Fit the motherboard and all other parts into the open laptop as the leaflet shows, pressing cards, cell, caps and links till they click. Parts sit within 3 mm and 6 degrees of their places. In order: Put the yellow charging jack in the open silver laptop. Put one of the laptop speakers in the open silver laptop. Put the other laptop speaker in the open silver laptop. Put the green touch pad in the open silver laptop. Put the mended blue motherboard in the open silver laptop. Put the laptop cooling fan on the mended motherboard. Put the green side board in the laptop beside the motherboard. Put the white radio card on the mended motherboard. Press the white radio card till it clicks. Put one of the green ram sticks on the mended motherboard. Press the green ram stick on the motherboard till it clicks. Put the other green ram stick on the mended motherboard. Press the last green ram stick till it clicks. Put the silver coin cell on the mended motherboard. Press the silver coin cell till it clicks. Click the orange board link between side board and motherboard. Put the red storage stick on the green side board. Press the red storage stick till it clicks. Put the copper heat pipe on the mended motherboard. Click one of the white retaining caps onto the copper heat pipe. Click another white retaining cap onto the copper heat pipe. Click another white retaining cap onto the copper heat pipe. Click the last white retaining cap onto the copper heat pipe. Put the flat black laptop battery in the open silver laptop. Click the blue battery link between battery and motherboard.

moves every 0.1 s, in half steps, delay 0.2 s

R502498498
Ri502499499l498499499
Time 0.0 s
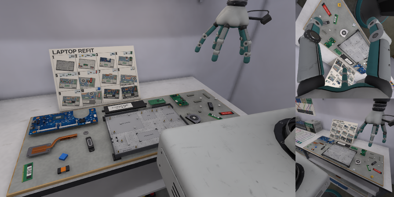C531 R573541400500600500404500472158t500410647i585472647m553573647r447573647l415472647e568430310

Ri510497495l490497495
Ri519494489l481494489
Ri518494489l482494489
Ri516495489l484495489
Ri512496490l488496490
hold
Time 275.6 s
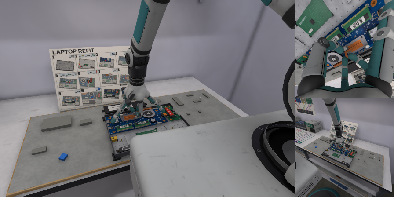C531 R495612396500600500464500593019t500482633i609464632m511514632r490514632l387463629e522465345

hold
R515488507t500499500i504499496m501501500r499501500
R533480518i504499496
R557476534t500499500
R575480545
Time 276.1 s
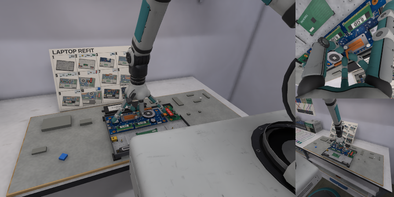C531 R497610397500600500464500593020t500482633i610465632m511515632r489515632l387463629e523465345

R587484551
R590488554
R594492555
R594494555
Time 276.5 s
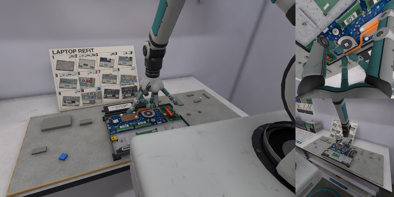C531 R513607407500600500464500593022t500481633i611465631m511515632r489515633l387463629e532463348

R594496555
R594496555
R594498555
R592498556
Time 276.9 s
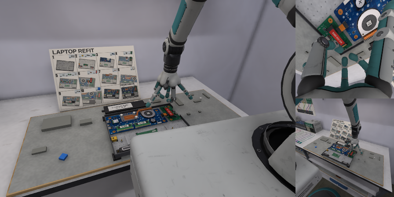C531 R532606419500600500464500593022t500481633i611465631m511515632r489515633l387463629e543466353

R592502554
R592502556
R592504554
R592506554
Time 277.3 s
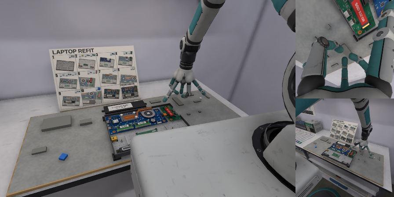C531 R552606431500600499464500593022t500481633i611465631m511515632r489515633l387463629e553472358

R592510554
R590512554
R579516546
R567518538
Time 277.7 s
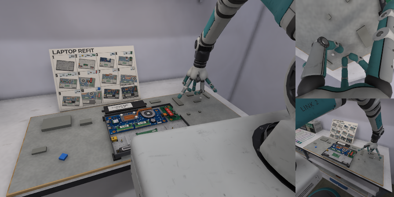C531 R572608444500600499464500593022t500481633i611465631m511515632r489515633l387463629e563482362

R546518526
R528516517
R513512508
R506508501
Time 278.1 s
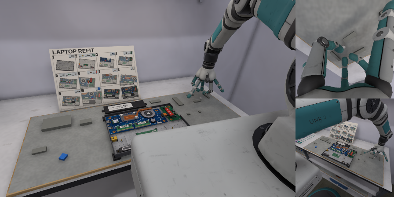C531 R584612451500600499464501593022t500481633i611465631m511515632r489515633l387463629e570495366

hold
R498500498
hold
hold
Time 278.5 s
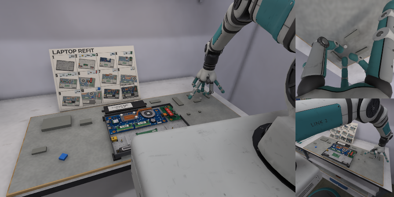C531 R586614452500600500464500593022t500481633i611465631m511515632r489515633l387463629e571498366

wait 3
R499498496
hold
R498498498
hold
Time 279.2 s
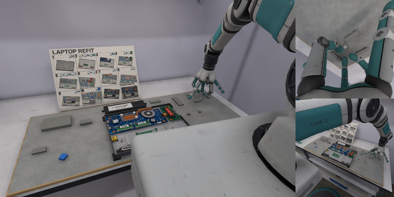C531 R585614452500600500464500593022t500481633i611465631m511515632r489515633l387463629e571498366

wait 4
R498510498
R498522498502498500500
R498526498
R500522498
R500520498
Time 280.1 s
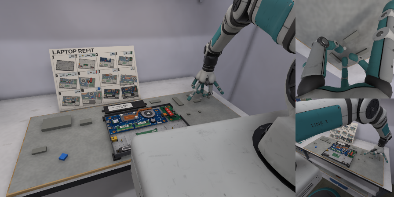C531 R585617452500600500464500593022t500481633i611465631m511515632r489515633l387463629e571500367

R500516498
R500510498
R500506498
hold
